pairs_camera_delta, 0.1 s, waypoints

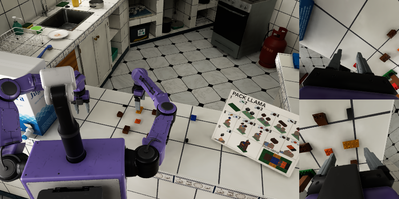R -57 22 1541, -1 76 64, 25 -62 74, 90. L -367 60 1380, -1 76 65, 99 -8 12, 45. Base. Camera 1084, 2 -76 -65

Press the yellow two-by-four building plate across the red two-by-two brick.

R: position x=+3 y=+1 z=-1 rotation rx=+0.0 ry=-0.1 rz=+0.1 | L: position x=+1 y=+0 z=+0 rotation rx=+0.0 ry=+0.1 rz=+0.3 | base forward=+0 left=+0 turn_left=-0.1
